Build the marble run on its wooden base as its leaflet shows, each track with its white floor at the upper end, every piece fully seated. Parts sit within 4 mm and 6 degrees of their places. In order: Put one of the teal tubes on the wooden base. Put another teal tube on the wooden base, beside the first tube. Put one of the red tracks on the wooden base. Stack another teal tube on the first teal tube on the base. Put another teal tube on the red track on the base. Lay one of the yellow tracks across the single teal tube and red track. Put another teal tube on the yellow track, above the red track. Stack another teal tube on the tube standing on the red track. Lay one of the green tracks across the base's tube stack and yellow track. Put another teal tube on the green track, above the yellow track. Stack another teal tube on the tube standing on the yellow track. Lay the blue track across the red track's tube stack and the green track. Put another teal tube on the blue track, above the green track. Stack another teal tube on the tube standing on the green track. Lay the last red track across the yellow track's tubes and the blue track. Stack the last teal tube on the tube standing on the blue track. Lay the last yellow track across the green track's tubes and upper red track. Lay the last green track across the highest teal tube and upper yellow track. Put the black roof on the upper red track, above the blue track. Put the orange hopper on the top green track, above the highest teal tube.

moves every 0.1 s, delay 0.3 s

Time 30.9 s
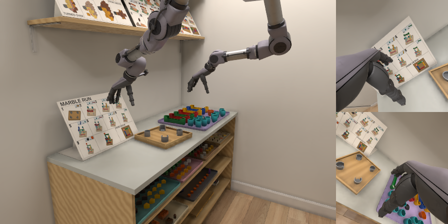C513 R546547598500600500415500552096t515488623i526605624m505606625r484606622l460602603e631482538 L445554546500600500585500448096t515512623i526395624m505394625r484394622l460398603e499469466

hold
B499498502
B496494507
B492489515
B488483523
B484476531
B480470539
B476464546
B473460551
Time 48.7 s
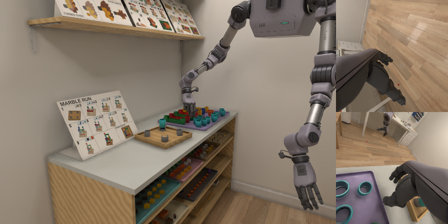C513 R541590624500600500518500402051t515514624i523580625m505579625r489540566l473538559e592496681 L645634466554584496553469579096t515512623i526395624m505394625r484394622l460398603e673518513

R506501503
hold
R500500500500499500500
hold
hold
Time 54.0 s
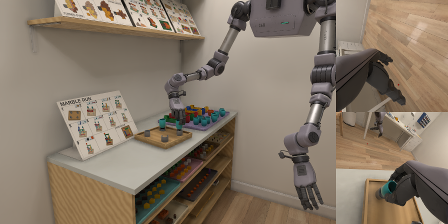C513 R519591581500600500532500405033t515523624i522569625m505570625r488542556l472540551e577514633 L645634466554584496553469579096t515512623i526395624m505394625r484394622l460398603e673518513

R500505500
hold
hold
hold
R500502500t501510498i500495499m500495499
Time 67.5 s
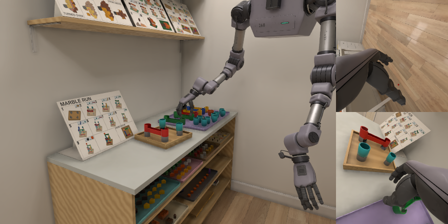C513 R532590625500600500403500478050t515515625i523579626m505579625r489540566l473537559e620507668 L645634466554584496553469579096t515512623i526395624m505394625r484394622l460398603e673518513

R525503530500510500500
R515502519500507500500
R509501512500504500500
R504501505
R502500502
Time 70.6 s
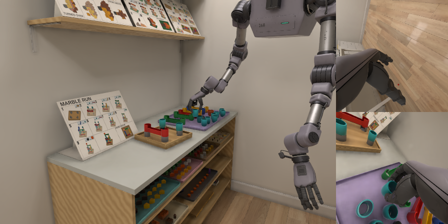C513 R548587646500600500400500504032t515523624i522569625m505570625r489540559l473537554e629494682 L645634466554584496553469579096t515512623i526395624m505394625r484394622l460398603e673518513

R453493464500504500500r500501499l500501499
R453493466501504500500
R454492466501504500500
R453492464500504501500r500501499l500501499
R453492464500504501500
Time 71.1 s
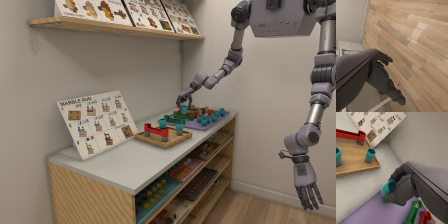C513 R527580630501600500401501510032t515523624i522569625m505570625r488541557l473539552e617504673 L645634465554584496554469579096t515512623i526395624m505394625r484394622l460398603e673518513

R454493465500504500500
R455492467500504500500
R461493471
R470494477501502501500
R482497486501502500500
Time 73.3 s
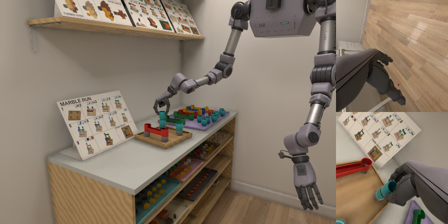C513 R493582601501600500402501520032t515523624i522569625m505570625r488543556l472540551e589519631 L645634466554584496554469579096t515512623i526395624m505394625r484394622l460398603e673518513

hold
hold
R500501500t502515497i499492498m500493498
R500502500t501505499i500497499m500498499
Rt500499500i500501500m500501500
hold
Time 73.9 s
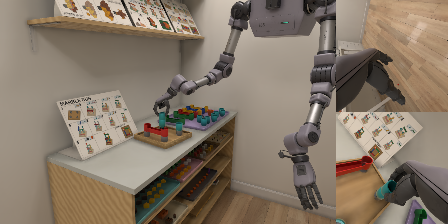C513 R493584601501600500402501520032t515523624i522569625m505570625r488543556l472540551e589519630 L645634466554584496553469579096t515512623i526395624m505394625r484394622l460398603e673518513

Ri500501500m500501500
Rt500499500i500501500m500501500
Rt500498500i500503500m500503500
Rt500493500i501508500m500507500r500499503l500499502
Rr500498506l500498505
R500500500t500496500r500497507l501498506
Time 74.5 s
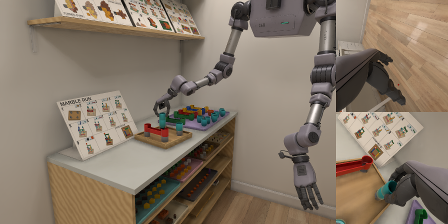C513 R493584601501600500402501520037t515520624i523571625m505572625r488543556l472540551e589519630 L645634466554584496553469579096t515512623i526395624m505394625r484394622l460398603e673518513

R500499500r500499506l500499505
R500493500r500500504l500500504
R501486501r500500503
R504476503r500500502
R511472507
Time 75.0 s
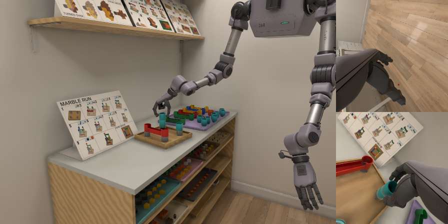C513 R493584601501600500402501520050t515514624i523579625m505579625r489540564l473538557e589519630 L645634466554584496553469579096t515512623i526395624m505394625r484394622l460398603e673518513

R526481515500501500500
R541498523
R549510527500502500500
R550514528500502500500
R549515527499502500500
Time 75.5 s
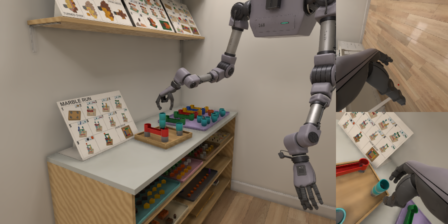C513 R502574606500600500402500521050t515514624i523579625m505579625r489540566l473538559e598519641 L645634466554584496553469579096t515512623i526395624m505394625r484394622l460398603e673518513

R548514527499502500500
R549515528
R550515528500502499500
R549515527
R548514526500502500500
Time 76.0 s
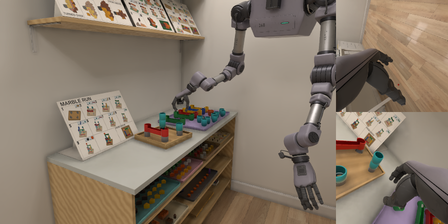C513 R525580619500600500403500524050t515514624i523579625m505579625r489540566l473538559e615515654 L645634466554584496553469579096t515512623i526395624m505394625r484394622l460398603e673518513

R548515527
R549515527500502500500
R541513523
R532510517
R521507512
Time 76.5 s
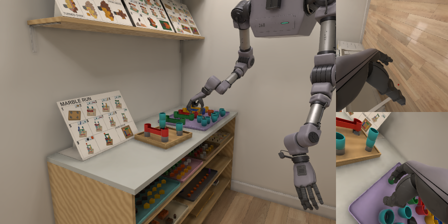C513 R550588632500600500404500527050t515514624i523579625m505579625r489540566l473538559e635506664 L645634465554584496553469579096t515512623i526395624m505394625r484394622l460398603e673518513

R513504508
R505501503
hold
R500500500500501500500
hold
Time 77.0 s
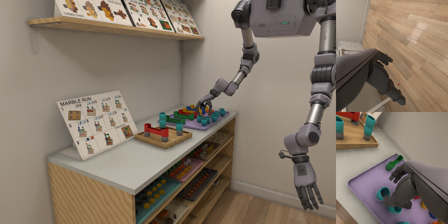C513 R563592640500600500404500528050t515514624i523579625m505579625r489540566l473538559e644499669 L645634466554584496553469579096t515512623i526395624m505394625r484394622l460398603e673518513

hold
hold
R501513501500500499500
R501526502
R500528501
R500522500t500502500i500498500m500499500
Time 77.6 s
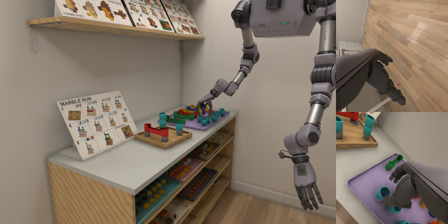C513 R563592640500600500404500529050t515514624i523579625m505579625r489540566l473538559e645499669 L645634466554584496553469579096t515512623i526395624m505394625r484394622l460398603e673518513

R500514500t500505500i500495500m500496500
R501509501
R500504500t500504500i500495500m500496501
Rt500504500i500495500m500496501
Ri500495500m500496500
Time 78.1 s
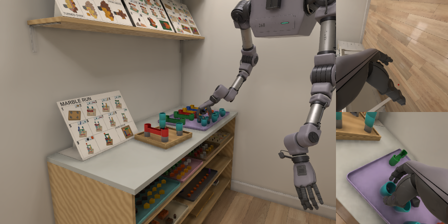C513 R563603640501600500404501529047t515516624i523577625m505578625r489540566l473538559e641503665 L645634466554584496554469579096t515512623i526395624m505394625r484394622l460398603e673518513

Rt500504500i500495500m500495500
Rt500499500i500501500m500495500
Ri500501500m500495500
Rt500505499i500497499m500499499
R500494500t501513498i499493499m500497498r500500497l500500498
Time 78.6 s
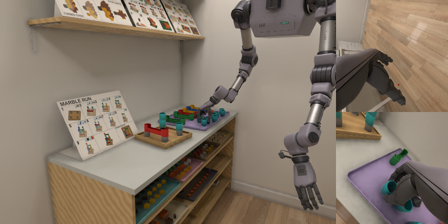C513 R563604640501600500404501529036t515520624i523571625m505571625r489540566l473538559e641504664 L645634466554584496553469579096t515512623i526395624m505394625r484394622l460398603e673518513

R500486500t501512498m500498499
R500475500m500496499r500500497l500500497
R498466500t501512498i499494499m500495499r500500497
R493459496t501514497i499492498m500493498l500500498
R484456490500499500500t501516497i499491498r500500497l500500498
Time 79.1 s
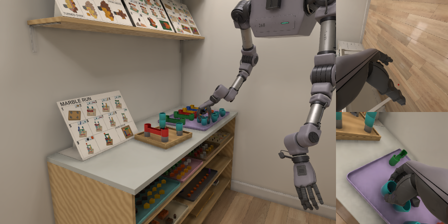C513 R563601640501600500404501529034t515522624i523570625m505570625r489540564l473538558e642503665 L645634466554584496553469579096t515512623i526395624m505394625r484394622l460398603e673518513

R472466481t501517496i499490498m500492497r500500497l500500498
R461478474500499500500t502519496m500491497l500501498
R455487470500499500500r500501497l500501498
R453487469t502519495i499490497l500501498
R454487470501498500500l500501498
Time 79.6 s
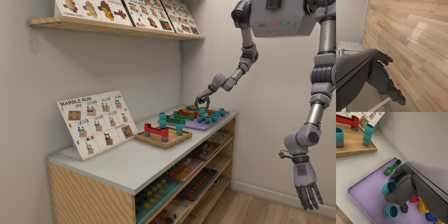C513 R557582636501600500404501528033t515522624i522570625m505570625r489540560l473538555e642499670 L645634466554584496553469579096t515512623i526395624m505394625r484394622l460398603e673518513

R455487470r500501499
R456488471
R455488470500499500500
R455488470
R455487470500499501500
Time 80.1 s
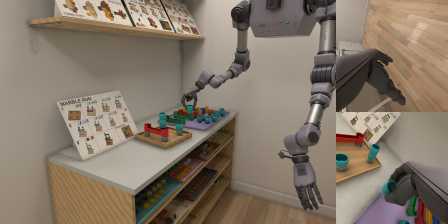C513 R534576621501600500403501526032t515522624i522569625m505569625r488541557l472540552e625512659 L645634466554584496554469579096t515512623i526395624m505394625r484394622l460398603e673518513

R455487471500499501500
R454488470500498500500
R454491470
R454494469
R456501470500499501500
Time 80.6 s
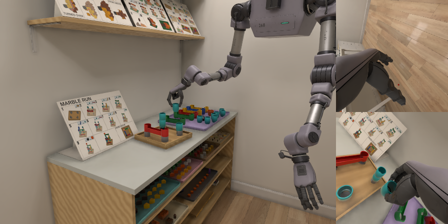C513 R509569605501600500403501524032t515522624i522569625m505569625r488542556l472540551e601519639 L645634466554584496554469579096t515512623i526395624m505394625r484394622l460398603e673518513

R455507469500498501500
R455512469
R456513471500499501500
R464513476500499501500
R471511481
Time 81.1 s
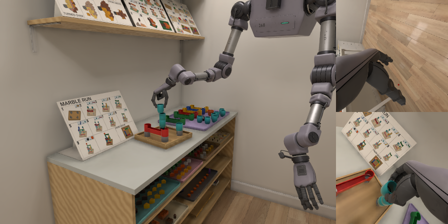C513 R488569591501600500402501522032t515522624i522569625m505569625r488542556l472540551e584518623 L645634466554584496554469579096t515512623i526395624m505394625r484394622l460398603e673518513

R482507488
R490504494
hold
R499501499
hold
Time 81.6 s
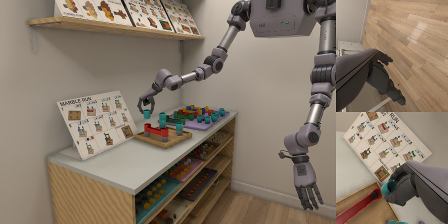C513 R471574579501600500402501521032t515522624i522569625m505569625r488542556l472540551e568509606 L645634465554584496554470579096t515512623i526395624m505394625r484394622l460398603e673518513

hold
hold
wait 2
R505509496499499500500
R509516493498499500500
R509518494
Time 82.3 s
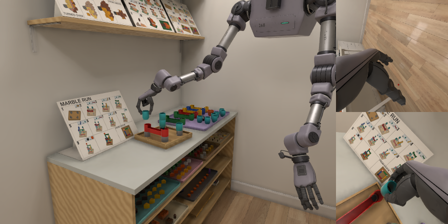C513 R470575579500600500402500521032t515522624i522569625m505569625r488542556l472540551e567508605 L645634466554584496553469579096t515512623i526395624m505394625r484394622l460398603e673518513

R504513497t503519496r500501500l500501499
R500509500
R499508500
R500507500
R500505500
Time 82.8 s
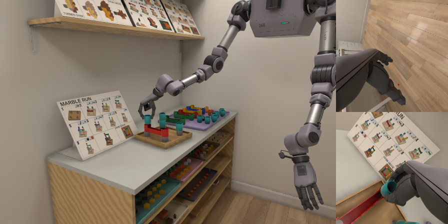C513 R472581577500600498402501520032t515522624i522569625m505569625r488542556l472540551e568509604 L645634466554584496553469579096t515512623i526395624m505394625r484394622l460398603e673518513

R500503500
hold
hold
hold
R500502501t501515497i499492499m500494498
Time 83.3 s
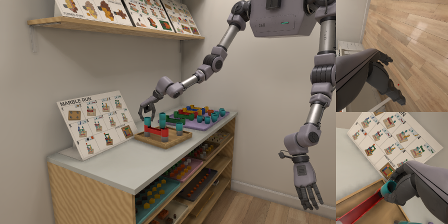C513 R472584577500600498402501520032t515522624i522569625m505569625r488543556l472541551e567508603 L645634466554584496553469579096t515512623i526395624m505394625r484394622l460398603e673518513

Rt500505499i500497499m500498499
Rt500499500i500501500m500501500
R501503500
Ri500501500m500501500
R501501500t500499500i500501500m500501500
Rt500497500i500503500m500503500
Rt500494500i501507500m500508500r500499503l500499502
Rt500494500i501507500m500508500r500498506l500499504
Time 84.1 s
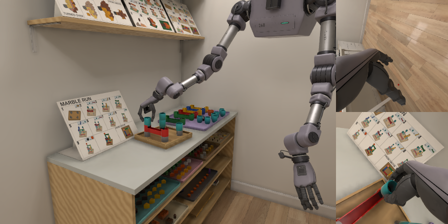C513 R472584577500600498402501520036t515520625i523571625m505571625r488543556l472541551e567507602 L645634466554584496554469579096t515512623i526395624m505394625r484394622l460398603e673518513

Rt500496500r500497507l500499504
Rt500499500r500499506l500499505
R500494500l500499504
R500487501t500503500i500499500m500499500r500500503l500498504
R501477505500502500500t500506500i500496500m500496500
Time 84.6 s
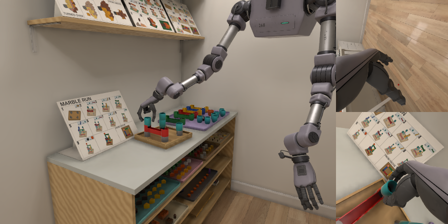C513 R472584577500600498402501520050t515514625i523579625m505579625r489541561l472540554e567507602 L645634466554584496553469579096t515512623i526395624m505394625r484394622l460398603e673518513

R505470510500504500500i500495500m500495500l500499502
R513477523500509500500t500500499i500499500m500499500
R521490537501515500500t500505499i500498500m500498500r500500499l500501500
R527501548501519499500t500499500i500499500m500499500r500500499l500501500
R527503548501520499500t500502500l500500499
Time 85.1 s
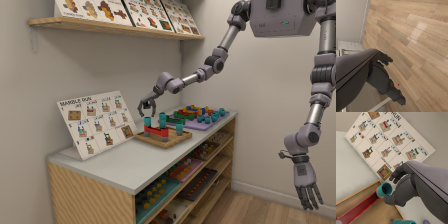C513 R473576579500600498403500522043t515519625i523576625m505576625r489540566l473537559e570510607 L645634466554584496553469579096t515512623i526395624m505394625r484394622l460398603e673518513

R527504549501520499500t500509499i500495499m500495499r500500498l500500498
R526504548501519500500t500501500i500499500m500499500r500500501l500499500
R526505548501519499500t500498500
R526506548501519499500t500495501i500502501
R527508549500520499500
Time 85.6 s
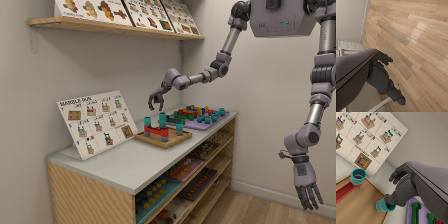C513 R485574600500600499414500551037t515522624i523573625m505574625r489540565l473538559e581517623 L645634466554584496553469579096t515512623i526395624m505394625r484394622l460398603e673518513

R526509548500520500500
R526508549501520500500
R526508548501519499500
R527508548500519499500
R526508548500519499500
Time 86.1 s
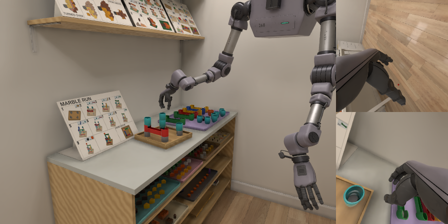C513 R499577625500600499436500577039t515520624i523574626m505574625r489540566l473537559e589517640 L645634466554584496553469579096t515512623i526395624m505394625r484394622l460398603e673518513

R526508548500519500500
R526508548500519500500
R527508548501519499500
R526507548501519499500
R527508548500520499500
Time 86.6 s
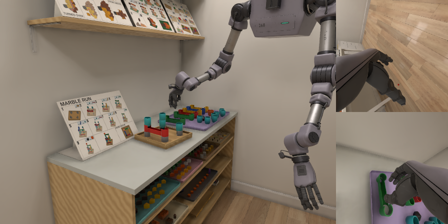C513 R512581649500600499465501594039t515520624i523574626m505574625r489540566l473537559e594512658 L645634466554584496553469579096t515512623i526395624m505394625r484394622l460398603e673518513

R527507548500519500500
R526507547500519500500
R526508548500519499500
R526508548500519499500
R527508549500519499500
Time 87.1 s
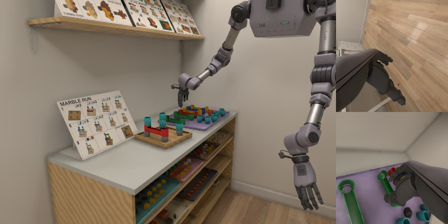C513 R526585674500600500499500600039t515520624i523574626m505574625r489540566l473537559e597502675 L645634466554584496553469579096t515512623i526395624m505394625r484394622l460398603e673518513

R527507548500519499500
R527507548500519500500
R523506542501517500500
R519505534501514499500
R512503522500509499500
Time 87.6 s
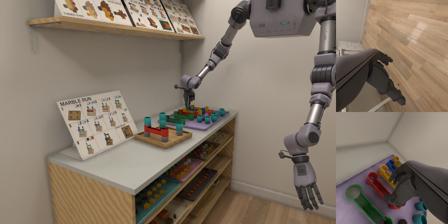C513 R540589698500600499532501595039t515520624i523574626m505574625r489540566l473537559e596491686 L645634466554584496553469579096t515512623i526395624m505394625r484394622l460398603e673518513

R508502514500506500500
R504501507
hold
R500500500
hold
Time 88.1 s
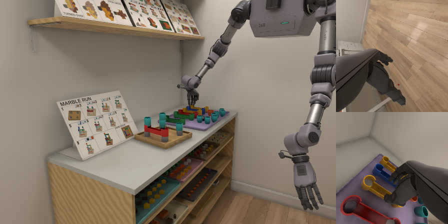C513 R549592714500600500553500585039t515520625i523574626m505574625r489540566l473537559e595487690 L645634466554584496553469579096t515512623i526395624m505394625r484394622l460398603e673518513

hold
R500498496500498500500
R501497491500496500500
R502494483500494500500
R503493479500492500500
R503493479500491500500
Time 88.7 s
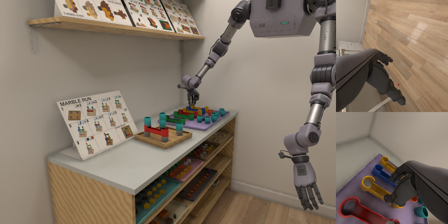C513 R549591713500600500550500586039t515520625i523574626m505574625r489540566l473537559e596486690 L645634466554584496553469579096t515512623i526395624m505394625r484394622l460398603e673518513

R503494481500492499500
R501496488500495500500
R500498496500498500500
R500500500
hold
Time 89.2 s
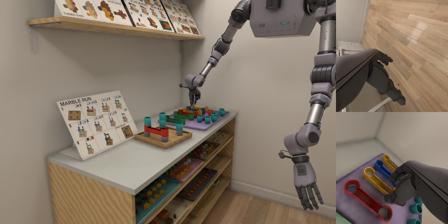C513 R550588704501600500539500592039t515520625i523574626m505574625r489540566l473537559e599484692 L645634466554584496553469579096t515512623i526395624m505394625r484394622l460398603e673518513

hold
hold
B504498495
B516493481
B530486463
L494499499500500500500 B539480451
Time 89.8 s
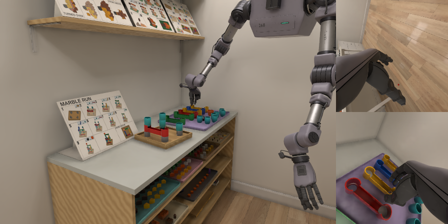C513 R550588703500600500539500592039t515520625i523574626m505574625r489540566l473537559e599484692 L645634466554584496554469579096t515512623i526395624m505394625r484394622l460398603e673518513

B539480451
B529485464
B513494483
hold
hold
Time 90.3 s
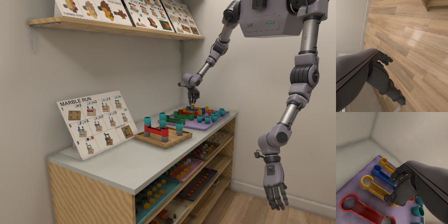C513 R549588714500600500552500586039t515520625i523574626m505574625r489540566l473537559e597484695 L608634465553584488564469570096t515512623i526395624m505394625r484394622l460398603e643518507

hold
hold
hold
hold
R500507499
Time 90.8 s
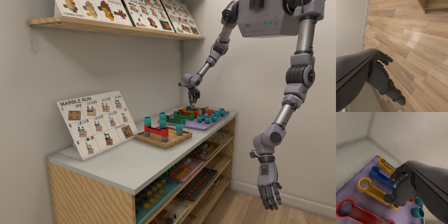C513 R550588714500600500552500585039t515520624i523574626m505574625r489540566l473537559e597484696 L609634465553584488565469570096t515512623i526395624m505394625r484394622l460398603e643518507

R500512499
R501511499
hold
R500501501
hold
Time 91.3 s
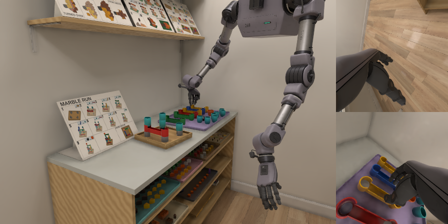C513 R550591714500600500552500585039t515520625i523574626m505574625r489540566l473537559e598487693 L609634464553584488565469570096t515512623i526395624m505394625r484394622l460398603e643518507

hold
hold
hold
R500516500
R499531499500500501500
R500537497
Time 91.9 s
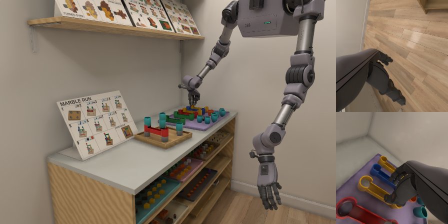C513 R550592714500600500552500585039t515520625i523574626m505574625r489540566l473537559e598488692 L609634465553584488565469570096t515512623i526395624m505394625r484394622l460398603e643518507

R500530498t500503500i500497500m500499500
R500519500t500506500i499494500m500496500
R500511500t500506500i499494500
R501505500t500505500i499494500m500496500
R500502500500500500500t500505500i499494500m500496500
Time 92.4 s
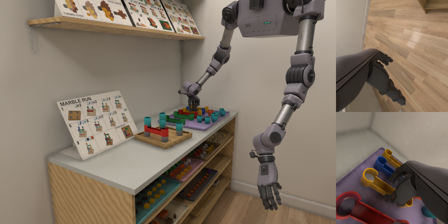C513 R550604714500600500552500585038t515520625i523573626m505574625r489540566l473537559e597500681 L609634464553584488565469570096t515512623i526395624m505394625r484394622l460398603e643518507

R500500500t500505500i499494500m500496501
Rt500500499i500498499m500496500
Rt500499499m500495500
Rt500505499i500495499m500498499
R500499500t501515497i499492498m500497498r500500498l500501499
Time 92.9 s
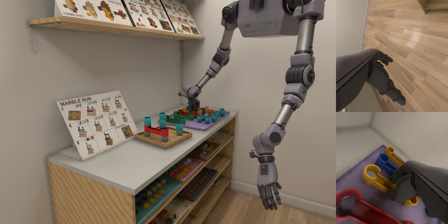C513 R550607714500600500552500585025t515527625i522566626m505567625r489540566l473537559e596503678 L609634465553584488565469570096t515512623i526395624m505394625r484394622l460398603e643518507

R500493500t502522494i499489497m500494497r500500497l500500497
R500485500t502523493i499488497m500491497
R499473501t503522493i499487496m500491497r500500497l500500498
R499463500500499500500r500500497l500500498
R497458493500493500500l500500498
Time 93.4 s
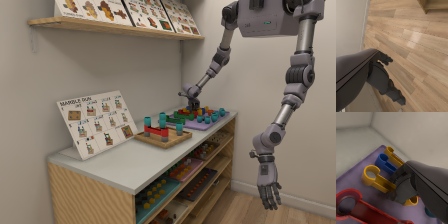C513 R550606713500600500552500585023t514527624i522564626m505565625r489540565l473538558e596502679 L609634464553584488565469570096t515512623i526395624m505394625r484394622l460398603e643518507

R496459484500485499500r500500497l500500498
R494472472500476499500
R491486465499470500500r500501497l500501498
R491495462499467500500
R490495462500466500500
